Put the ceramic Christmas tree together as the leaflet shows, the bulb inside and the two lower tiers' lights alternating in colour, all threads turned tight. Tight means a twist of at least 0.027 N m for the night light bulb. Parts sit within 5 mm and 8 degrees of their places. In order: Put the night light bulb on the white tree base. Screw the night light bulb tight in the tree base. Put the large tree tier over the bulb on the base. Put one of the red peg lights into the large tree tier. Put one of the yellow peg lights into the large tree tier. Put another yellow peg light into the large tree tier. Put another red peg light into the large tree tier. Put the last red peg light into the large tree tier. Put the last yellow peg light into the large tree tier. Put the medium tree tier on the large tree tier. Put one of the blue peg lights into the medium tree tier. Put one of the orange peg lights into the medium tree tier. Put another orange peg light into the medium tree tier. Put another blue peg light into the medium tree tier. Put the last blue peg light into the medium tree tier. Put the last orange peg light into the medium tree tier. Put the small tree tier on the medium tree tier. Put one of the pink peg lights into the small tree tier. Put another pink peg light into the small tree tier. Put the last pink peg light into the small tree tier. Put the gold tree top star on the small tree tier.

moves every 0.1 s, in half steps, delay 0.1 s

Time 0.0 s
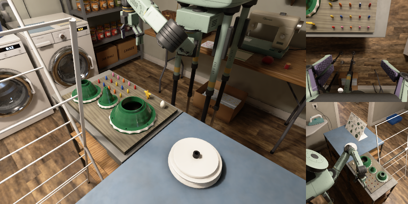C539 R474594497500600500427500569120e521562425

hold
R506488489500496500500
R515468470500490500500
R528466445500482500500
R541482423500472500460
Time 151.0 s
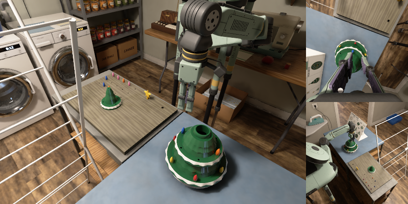C539 R528591363500600499543501590024e596555417

R421516583502518500500e481498492
R421518581502518500500e476498487
R421522581502518502500e472500486
R424524580502518502500e466498485
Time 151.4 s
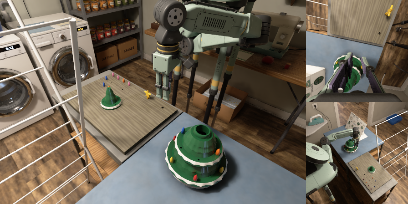C539 R512593380500600499554500584024e592554415

R426524580502518500500e461500481
R425526582502520500500e451518469
R423530582500520500500e444530464
R426532578500518500500
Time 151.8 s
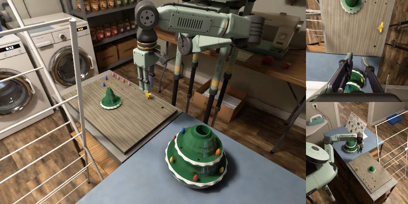C539 R497598397500600500565500576024e584555411

R426530580502518502500
R426532578502518502500e432504481
R428534577502516500500e427498486
R426538578500516500500e419504487
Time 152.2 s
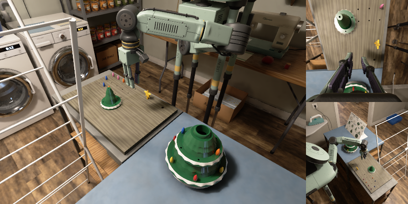C539 R482605414500600500574500567024e570558406

R428538577500516502500e412534479
R428540577502514502500e406540482
R428540577502514500500e408526492
R429542575500512500500e407512505
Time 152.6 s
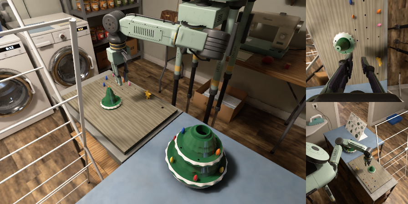C539 R467613430500600500581500559024e552562403

R431546575500512502500e408514509
R431550573500510502500e411514514
R436552568502508502500e417518517
R447552554
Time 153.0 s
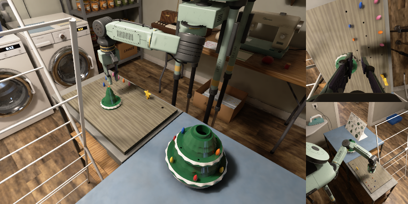C539 R452622446501600500586500552024e532565405

R463548539500502502500
R482528519
hold
R500500498
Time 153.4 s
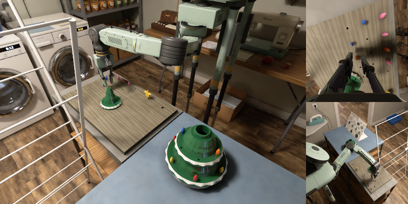C539 R444631455500600499587500549024e521569407

hold
hold
hold
hold
R500514500
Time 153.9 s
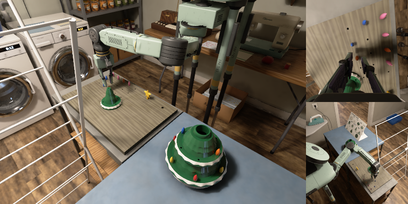C539 R444631455500600500587501550024e521569407

R500528500
R500532500
R500524498
R500516500
